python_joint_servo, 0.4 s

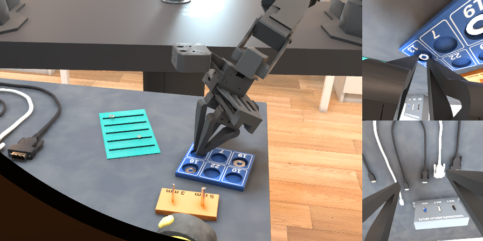R joints 17 18 84 1 79 17, 481 -338 181, -2 2 -100, 1 100 2, 66. L joints 36 55 55 24 50 -52, 534 42 23, 11 -47 -88, 97 24 0, 12. Camera 1110 1 396, -87 2 -49, 0 100 3
right.servo_j([0.292, 0.317, 1.462, 0.026, 1.374, 0.292])
right.gripper.move(0.066)
left.servo_j([0.636, 0.954, 0.967, 0.417, 0.866, -0.911])
left.gripper.move(0.012)

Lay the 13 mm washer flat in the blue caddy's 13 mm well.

left.servo_j([0.638, 0.960, 0.958, 0.414, 0.869, -0.907])
left.gripper.move(0.010)
